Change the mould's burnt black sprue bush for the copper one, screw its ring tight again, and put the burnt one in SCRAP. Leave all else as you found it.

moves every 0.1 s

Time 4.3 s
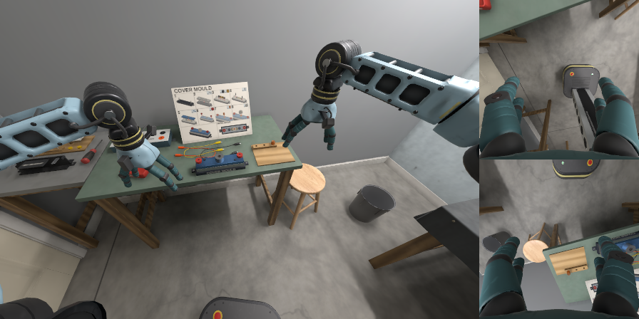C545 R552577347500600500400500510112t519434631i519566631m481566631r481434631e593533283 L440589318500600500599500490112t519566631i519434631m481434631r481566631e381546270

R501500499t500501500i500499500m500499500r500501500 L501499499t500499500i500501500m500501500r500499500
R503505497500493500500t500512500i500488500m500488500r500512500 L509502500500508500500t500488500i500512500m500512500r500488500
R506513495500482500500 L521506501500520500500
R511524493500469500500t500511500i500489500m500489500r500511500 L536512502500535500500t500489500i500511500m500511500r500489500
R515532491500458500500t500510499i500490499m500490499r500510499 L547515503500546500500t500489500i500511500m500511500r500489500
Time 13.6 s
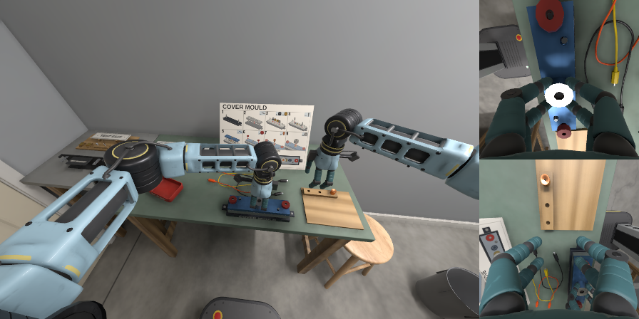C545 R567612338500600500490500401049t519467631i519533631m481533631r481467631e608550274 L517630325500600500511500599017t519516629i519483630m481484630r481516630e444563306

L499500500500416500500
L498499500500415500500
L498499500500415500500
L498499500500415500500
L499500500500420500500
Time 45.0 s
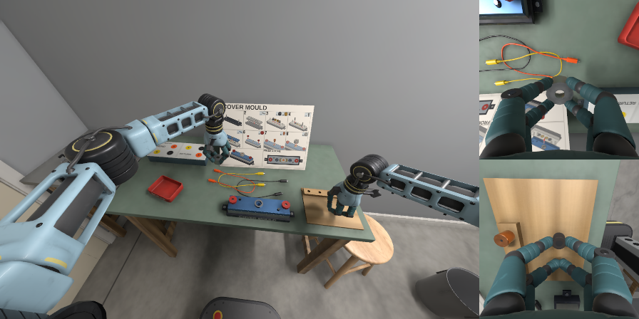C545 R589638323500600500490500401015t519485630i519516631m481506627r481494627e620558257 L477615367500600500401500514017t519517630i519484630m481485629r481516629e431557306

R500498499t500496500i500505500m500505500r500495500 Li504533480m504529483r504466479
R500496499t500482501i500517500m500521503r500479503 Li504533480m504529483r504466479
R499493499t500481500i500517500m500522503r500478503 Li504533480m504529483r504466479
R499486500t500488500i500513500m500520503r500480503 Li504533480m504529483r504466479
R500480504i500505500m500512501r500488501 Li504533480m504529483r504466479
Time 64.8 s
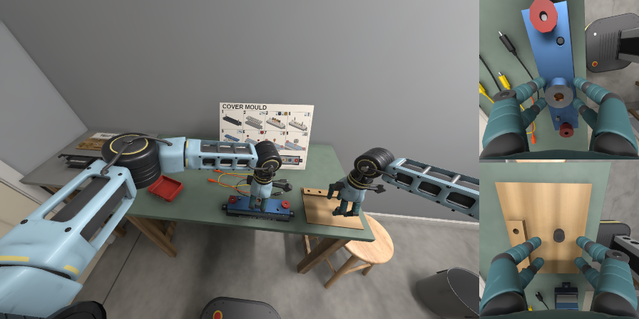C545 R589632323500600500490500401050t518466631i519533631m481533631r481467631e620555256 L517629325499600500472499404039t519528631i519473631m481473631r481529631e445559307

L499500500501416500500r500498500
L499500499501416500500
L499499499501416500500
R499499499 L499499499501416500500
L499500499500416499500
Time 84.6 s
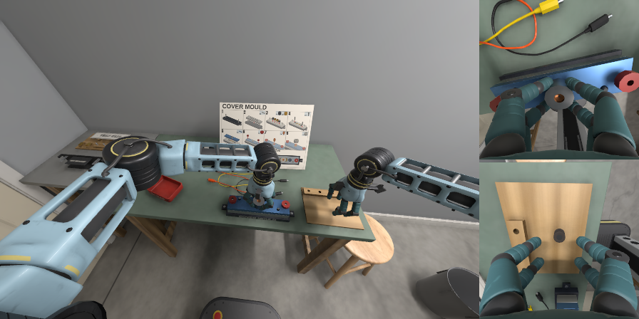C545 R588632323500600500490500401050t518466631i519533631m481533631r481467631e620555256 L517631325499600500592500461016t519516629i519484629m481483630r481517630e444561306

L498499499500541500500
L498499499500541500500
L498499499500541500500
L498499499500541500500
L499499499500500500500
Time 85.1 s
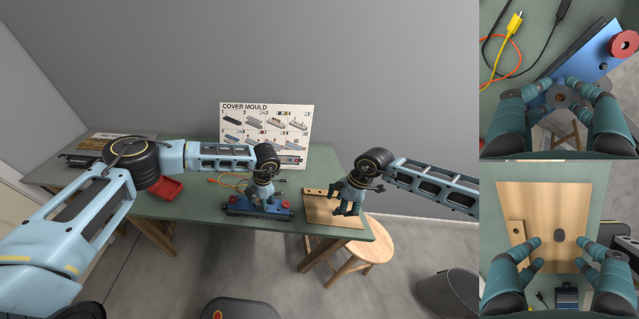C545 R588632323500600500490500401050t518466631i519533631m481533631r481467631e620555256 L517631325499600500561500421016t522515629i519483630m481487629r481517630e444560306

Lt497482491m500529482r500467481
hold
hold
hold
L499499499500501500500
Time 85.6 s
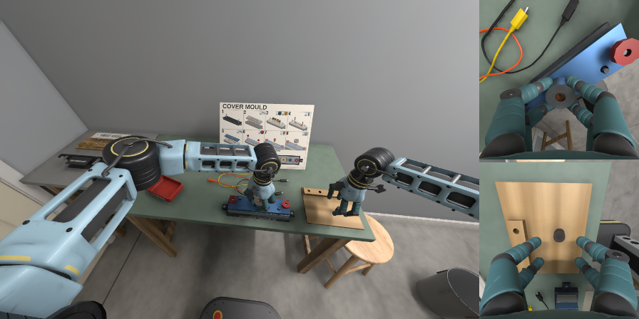C545 R589632323500600500490500401050t518466631i519533631m481533631r481467631e621555256 L517631325500600500571500430017t522516629i519483629m481487629r481516630e444561306

L499499499500507500500
L499499499500514500500
L499499499500513500500
hold
hold
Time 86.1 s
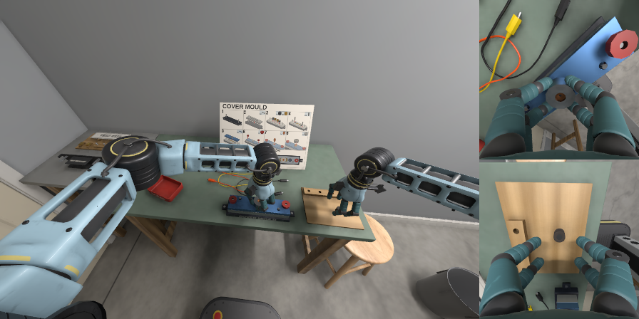C545 R589632323500600500490500401050t518466631i519533631m481533631r481467631e620555256 L517631325500600500563500423016t522515628i519483630m481487629r481516630e444561306

hold
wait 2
R498506499t500512500i500488500m500488500r500512500 L499498499t497484493i500529485m500524486r500472485
R498513499 L499497499t496498499i500512495m500507496r500489495
R498517499t500513499i500488500m500488500r500512500 Lt496514502i500490501m500485502r500511501
R499516499t500513499i500488500m500488500r500512500 L499496499500503500500t496520502i500482501m500477502r500519501
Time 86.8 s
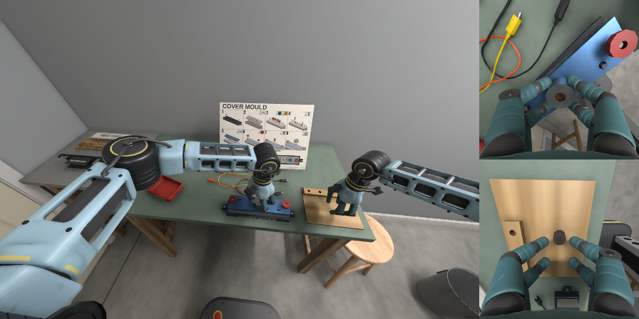C545 R588635323500600500490500401027t518479631i519522631m481521631r481479631e620556257 L517631325500600500563500422026t521521630i519480630m481483629r481520630e444560306

R499511499t500512500i500488500m500488500r500512500 L499492499t496521502i500480501m500475502r500520501
Rt500503499i500495499m500495499r500505499 L499489499i500485501m500483501r500516501
Rt500510496i500483493m500484493r500516493 L499482499t500504500i500494500m500494500r500506500
Rt501518490i500471484m500474485r500526485 L499476499i500499500r500501500
R499500499t500523488i500466479m500470481r500530481 L499474499t501498500i500501500
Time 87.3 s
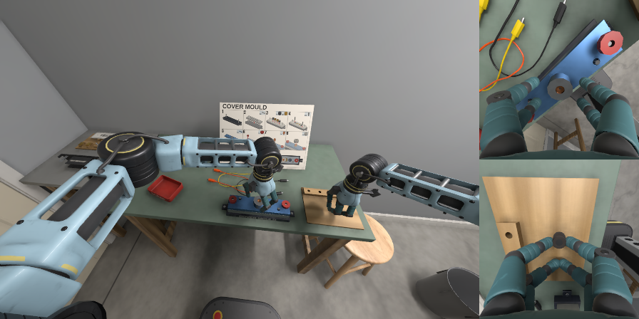C545 R588638323500600500490500401014t518486630i519515630m481505627r481495627e620557258 L517625325500600500561500421057t518537631i519463631m481463631r481537631e443558307

Rm500478485r500522485 L499476499m500501500r500499500
Rt500523489i500465479m500477485r500523485 L499483499t500499500r500499500
L499490499
hold
hold
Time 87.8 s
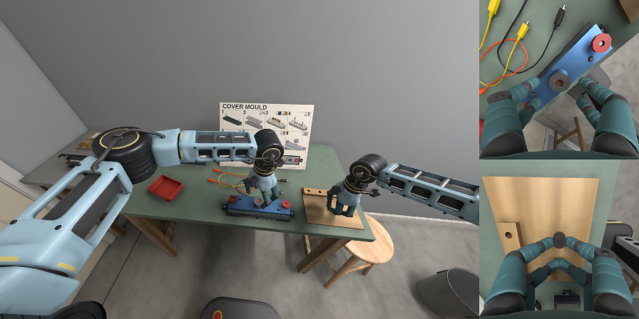C545 R588638323500600500490500401013t518486630i519515630m481505626r481495627e620557258 L517620325500600500561500421055t519536631i519464631m481464631r481536631e443555307

hold
hold
R499488499 L485497501500498500500
R499476499 L469494502500496500500
R499460499 L451491504500493500500
R497450499 L438489505500491500500
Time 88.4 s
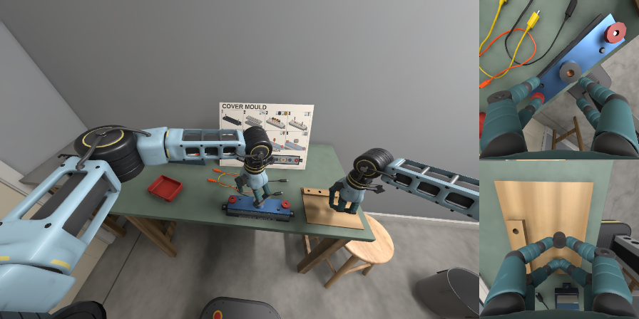C545 R588630323500600500490500401013t518486630i519515630m481505626r481495627e620555256 L508618326500600500565500424055t519536631i519464631m481464631r481536631e436554307

R492445499500498500500 L431488505500490500500
R484445500500496500500 L427487505500490500500
R469454502500491500500 L427487506500490500500
R454466503500486500500e486486525 L428487506499490500500
R441479504499482500500 L435489505499491501500
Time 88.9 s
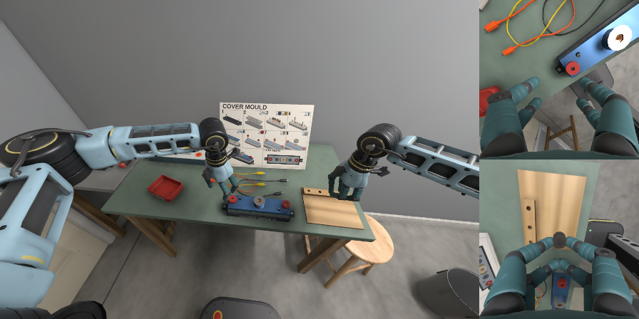C545 R579613324500600500500500400013t519486630i519515630m481505626r481495627e620551258 L481613329501600501574500433055t519536631i519464631m481464631r481536631e412552301

R434489505499481500500 L445491504499492501500
R432495505500480500500 L463494502
R435498504500481500500 L479496501
R444500503500484500500
R457500502500487500500
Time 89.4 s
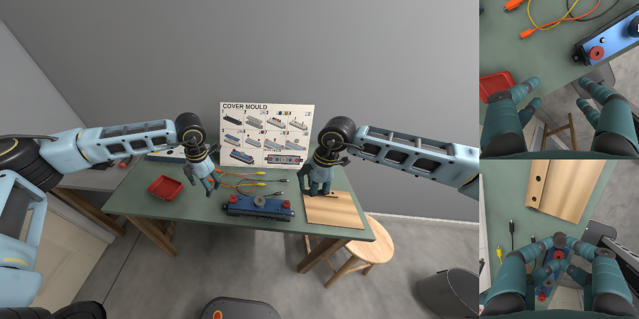C545 R555611326501600499524499403013t519486630i519515630m481505626r481495627e610548272 L470611330500600500578500437055t519536631i519464631m481464631r481536631e402551294

R473500501
R485499500
R494499499
R498499499501499501500
hold
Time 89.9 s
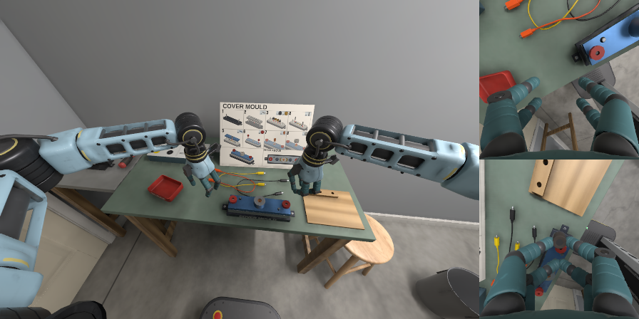C545 R550611326500600500529500404013t519486630i519515630m481505626r481495627e607548276 L470611330500600500578500437055t519536631i519464631m481464631r481536631e402551294

hold
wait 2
R501500498
L501500499
Ri501465478
hold
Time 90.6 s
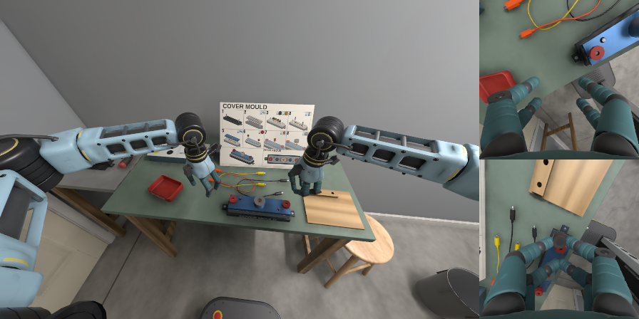C545 R550611326500600500529500404013t519486630i519515630m481505626r481495627e607548275 L470611330500600500578500437055t519536631i519464631m481464631r481536631e402551294

hold
hold
B502503501
B507511505
L499499499 B514523511
B521536517
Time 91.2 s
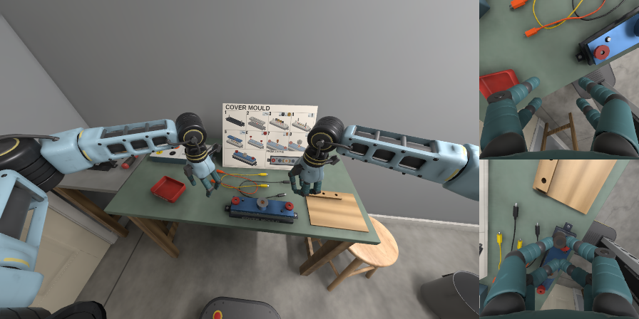C545 R549611327499600501529501404013t519486630i519515630m481505626r481495627e605548277 L469611331499600500578501437055t519536631i519464631m481464631r481536631e400552296

R494499502499500499500 B527546521
B531552523
B532554525
R502499498 B532553525
Ri501465478 B529548523
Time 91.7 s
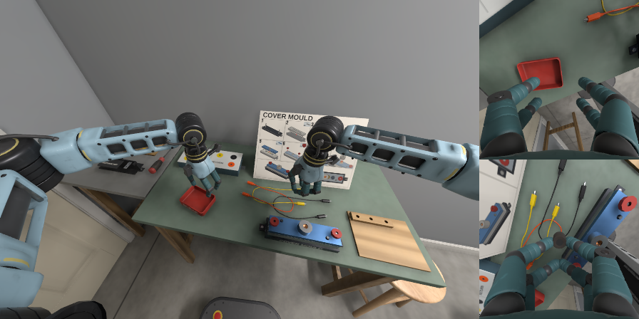C545 R550611326500600499529500404013t519486630i519515630m481505626r481495627e607548275 L470611330500600500578500437055t519536631i519464631m481464631r481536631e403551294

Ri501465478 B525541519
Ri501465478 B519531514
Rt500522489i501465478 B512519509
Ri501465478
Ri501465478
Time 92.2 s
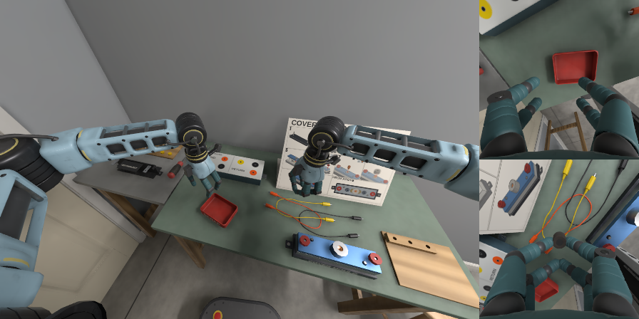C545 R551611325500600499529499404013t518486630i519515630m481505626r481495627e609548274 L471611329500600500578500437055t519536631i519464631m481464631r481536631e404551293

Ri501465478
Ri501465478
Ri501465478
Ri502465478
Ri502465478
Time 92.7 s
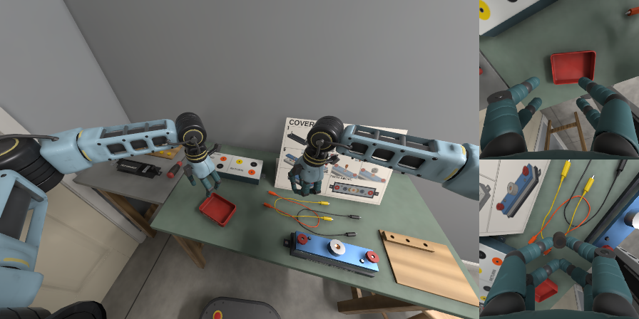C545 R550611326500600499529500404013t518486630i519515630m481505626r481495627e607548275 L470611330500600500578500437055t519536631i519464631m481464631r481536631e403551294

Ri502464478
Ri502464478
Ri502464478
Ri502464478
Ri502464478
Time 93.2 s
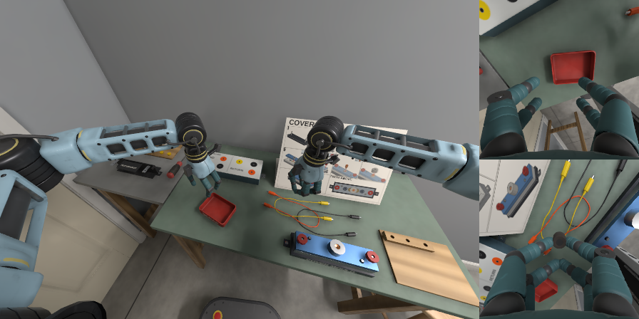C545 R550611326500600500529500404013t518486630i519515630m481505626r481495627e607548275 L470611330500600500578500437055t519536631i519464631m481464631r481536631e402551294

Ri502464478
Ri502464478
R496500499500502500500i502464478 L498499502500499500500
R482501499500506500500i502464478 L491499510500495500500
R465502498500512500500i502464477 L483500521500489500500
R448503498500518500500i502464477 L474500532500484500500
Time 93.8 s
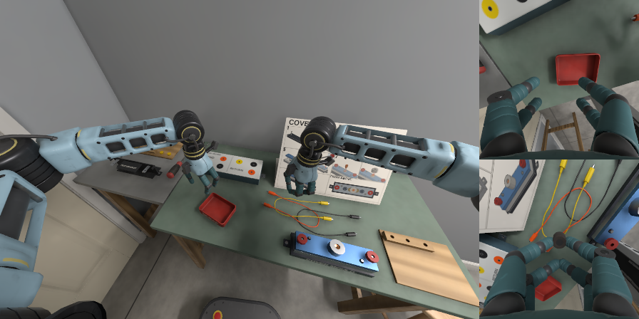C545 R544611326500600500522500403013t518486630i519515630m481505626r481495627e604548278 L467611334500600500582500442055t519536631i519464631m481464631r481536631e402551294

R436504498500522500500i502464477 L468500541500479500500
R430505498500524500500i502464477 L464499545501477500500
R427506497500525500500i502464477 L463499547501476500500
R427506496501526500500i502464477 L463499548501476500500
R426505496501526501500i502464477 L464499546501477500500
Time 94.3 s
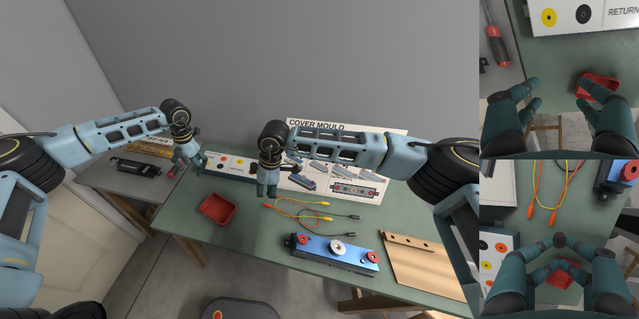C545 R518614325501600499490499400013t518486630i519515630m481505626r481495627e587549289 L454611351500600499595500469055t519536631i519464631m481464631r481536631e402552294

R426505496501526501500i502464477 L469499540501479500500
R426505497501526501500i502464477 L475500532501483500500
R427506497500526501500i502464477 L484500519
R429509496500525501500i502464477
R436519496501523501500i502464477 L497499503501498501500
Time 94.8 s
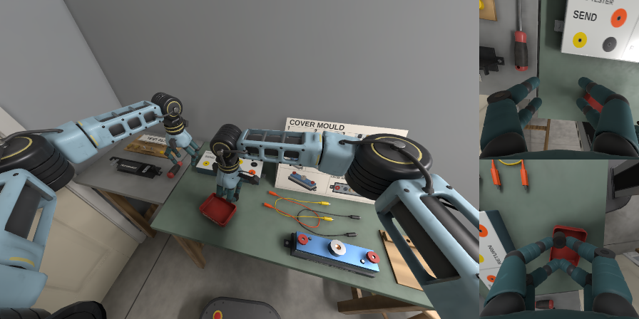C545 R490617325500600499457499410013t518486630i519515630m481505626r481495627e562551295 L446611361501600499599499487055t519536631i519464631m481464631r481536631e405553296

R448529497501519501500i502464477
R466536498501513501500i502464477
R482533499i502464477 L502499499
R494523499i502464477
R499512499i502464477
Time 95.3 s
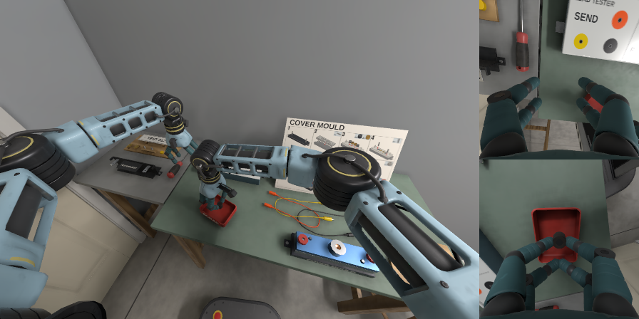C545 R478628324500600500445500417013t518486630i519515630m481505626r481495627e547558294 L446611362500600500599500487055t519536631i519464631m481464631r481536631e406552296

Ri502464477
Ri502464477
Ri502464477
Ri502464477
Ri502464477
Ri502464477
R502499499i503464477 L502499498
Ri503464477
R502499499i503464477
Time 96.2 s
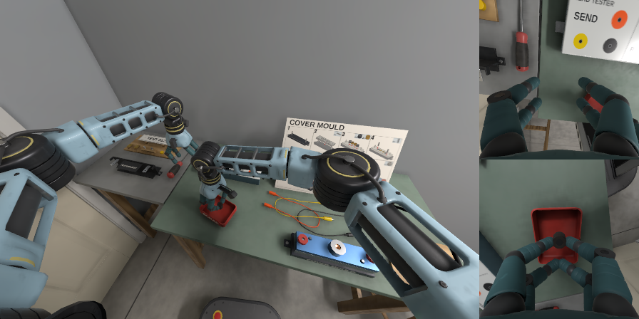C545 R478629324500600500445500417013t518486630i519515630m481505626r481495627e548559294 L446611362500600500599500487055t519536631i519464631m481464631r481536631e406552296

R502499499i503464477
Ri503464477
Ri503464477
Ri503464477 L501498499
Ri503464477
R502504499t500522490i503464477
R503511499i503464477
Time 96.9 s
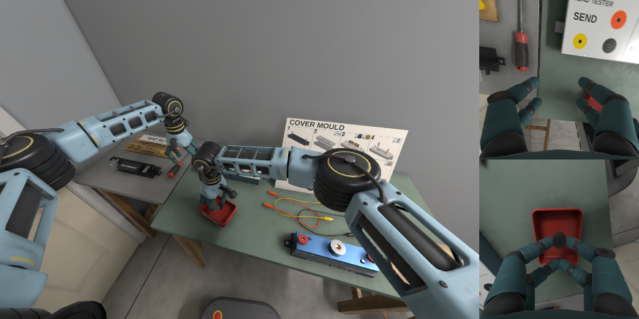C545 R479629324500600500445500417013t518486630i519515630m481505626r481495627e548559294 L446611362500600500599500487055t519536631i519464631m481464631r481536631e406552296

R504517499i503464477
R503521499i503464477
R503520499i503464477
R502517498i503464477
R501513498i503464477
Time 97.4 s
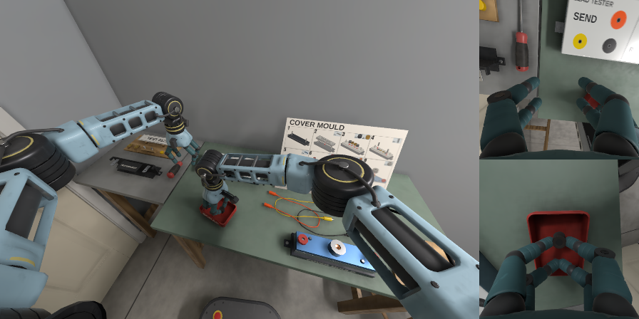C545 R479637324500600500445500417013t518486630i519515630m481505626r481495627e547562293 L446611362500600500599500487055t519536631i519464631m481464631r481536631e406552296

R501508499i503464477
R501504499i503464477
Ri503464477
Ri503464477
Ri503464477 L501500499
Ri503464477
Ri503464477
Rt500520491i502467480m500479487r500521487
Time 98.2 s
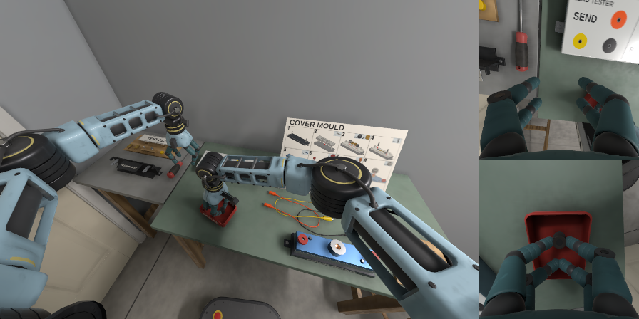C545 R479638325500600500445500417014t518485630i519516630m481505627r481495627e547563293 L446611362500600500599500487055t519536631i519464631m481464631r481536631e406553297

Rt500509496i502484493m500490495r500510495
R501499499t500499500i500501500m500501500r500499500
Rt500497500i500503500m500503500r500497500
R501498499t500496500i500504500m500504500r500496500
R501496499t500487500i500513500m500516502r500484502
R501494498t500486500i500514500m500519503r500481503
R501485498t500490500i500510500m500518503r500482503
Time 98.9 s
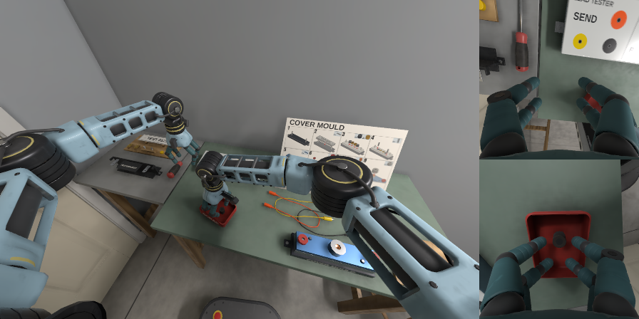C545 R479637324500600500445500417040t518472630i519528631m481520629r481480629e547563293 L446611362500600500599500487055t519536631i519464631m481464631r481536631e406552296

R501474499t500496500i500504500m500512502r500488502
R501458498
R500445496t500500501
R498437489e505465502 Le503501501
R496435481e505463500
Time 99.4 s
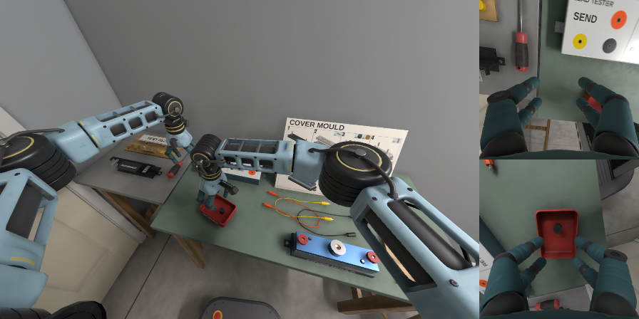C545 R479620323499600500445500417044t518470631i519530631m481529631r481471631e550555294 L446611362500600500599500487055t519536631i519464631m481464631r481536631e406553296

R495444474r500499500e504469499 Le501498502
R495457471m500501500
R496473477
R498485485
hold
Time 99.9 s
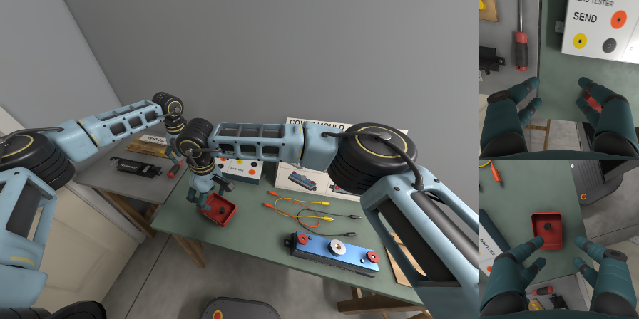C545 R477606315500600500445500417043t518470631i519530631m481530631r481470631e551546294 L446611362500600500599500487055t519536631i519464631m481464631r481536631e406552297

hold
hold
hold
hold
R501500499
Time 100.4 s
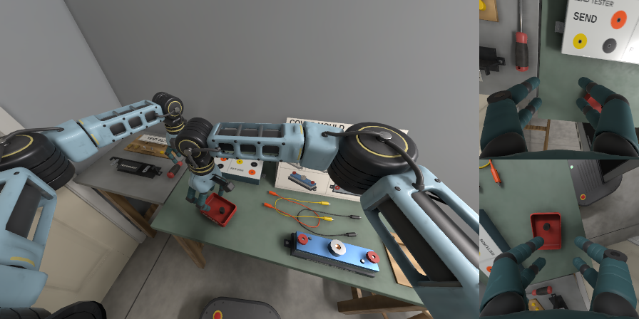C545 R477606315500600500445500417043t518470631i519530631m481530631r481470631e551546294 L446611362500600500599500487055t519536631i519464631m481464631r481536631e406552296

hold
hold
hold
hold
hold
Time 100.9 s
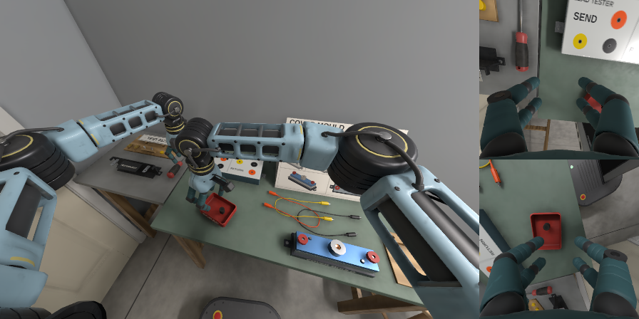C545 R477606315500600500445500417043t518470631i519530631m481530631r481470631e551546294 L446611362500600500599500487055t519536631i519464631m481464631r481536631e406552296

done
